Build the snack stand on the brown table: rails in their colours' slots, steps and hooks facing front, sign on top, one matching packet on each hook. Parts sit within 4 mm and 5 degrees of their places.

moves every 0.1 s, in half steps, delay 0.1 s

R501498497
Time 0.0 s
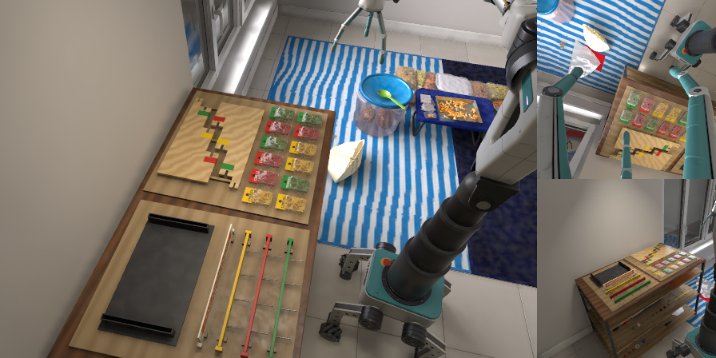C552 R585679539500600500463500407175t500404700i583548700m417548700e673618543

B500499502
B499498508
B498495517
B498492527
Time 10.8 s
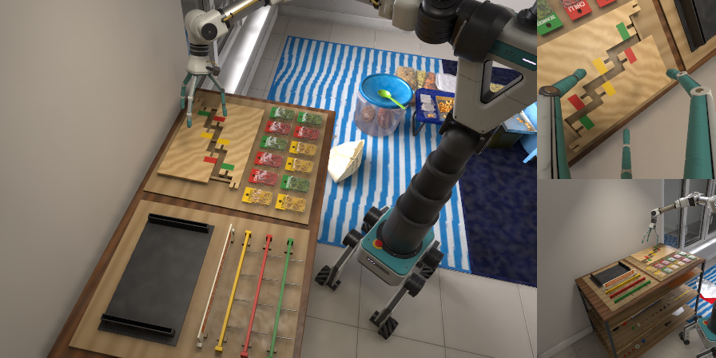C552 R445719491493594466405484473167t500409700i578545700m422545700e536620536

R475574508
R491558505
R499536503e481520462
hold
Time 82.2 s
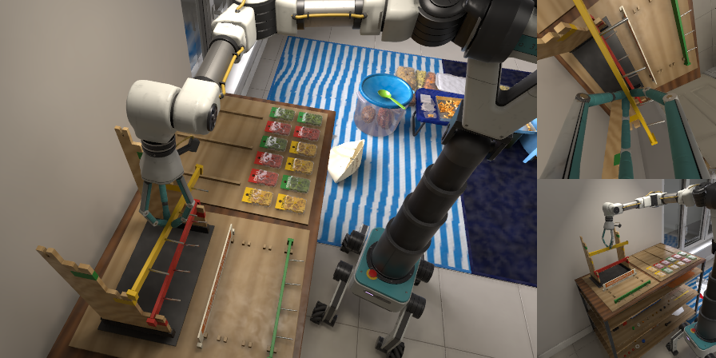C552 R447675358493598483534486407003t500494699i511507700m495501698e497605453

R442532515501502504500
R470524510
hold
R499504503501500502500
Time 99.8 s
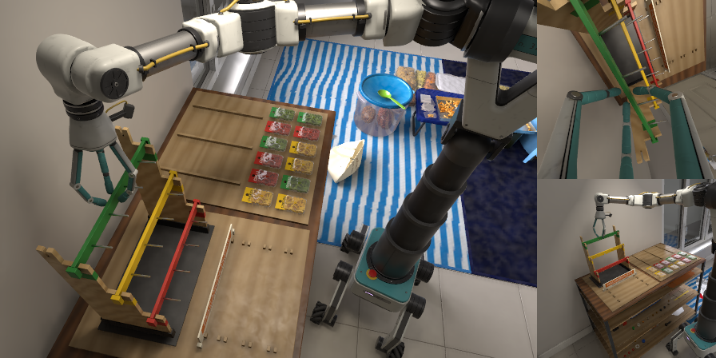C552 R422660362497598482539485409025t500481699i517510699m484509699e495603436

hold
R505482503
R507462502e500482481
R518434498
R539420496
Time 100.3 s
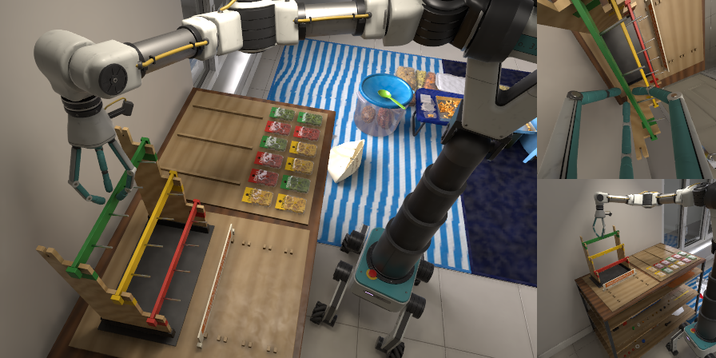C552 R422658362497598482539485409025t500481699i516510699m484509699e495603436

R574436489
R608468482
R632508478498500501500
R638538479
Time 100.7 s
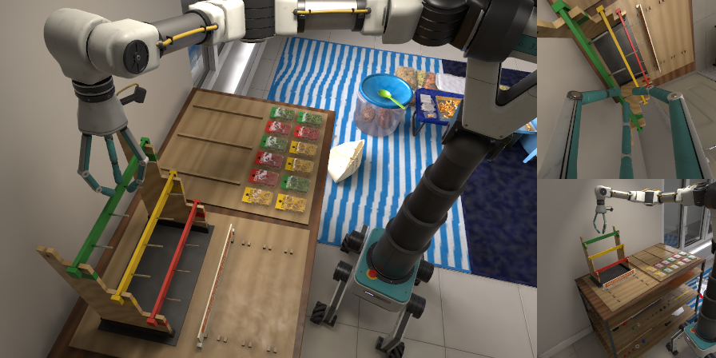C552 R433649360496598482539485409025t500481699i516510699m484509699e495600441

R629568482494502500500
R611594485492502501500
R589618488490502501500
R571632492488502502500
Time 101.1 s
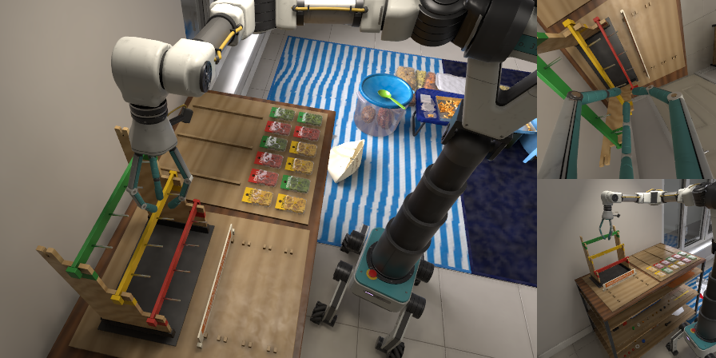C552 R452659357495598480539483409025t500481699i516510699m484509699e496602454

R559640494486504502500
R556642497486504502500
R554642497487504504500
R554642497487502504500e505522509
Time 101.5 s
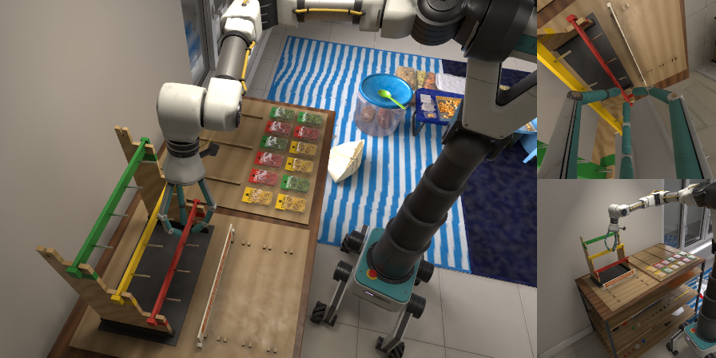C552 R461681355493596474537478410025t500481699i516510699m484509699e498604462

R551642496487502504500e504528501
R549640495487502504500e504536494
R545636496489502504500e504544486
R537630498490502503500e502546480
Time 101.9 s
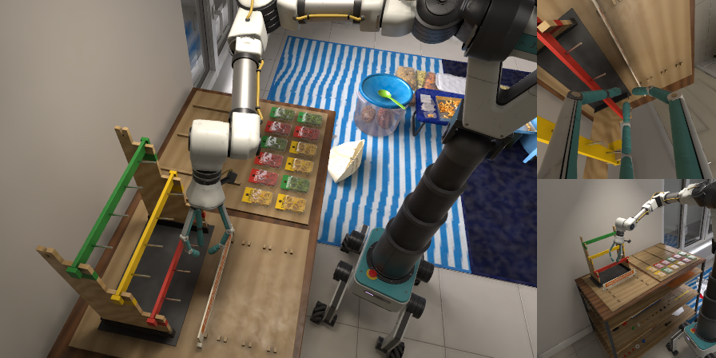C552 R468703354490594467536473411025t500481699i516510699m484509699e499607464

R527622500e502550474
R521612500e503552472
R513592500497500503500
R509570501
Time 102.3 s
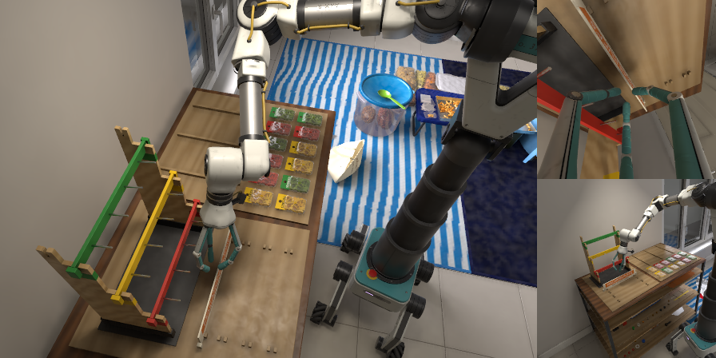C552 R472723353489593465536471411025t500481699i516510699m484509699e500614461

R505544503
hold
hold
hold
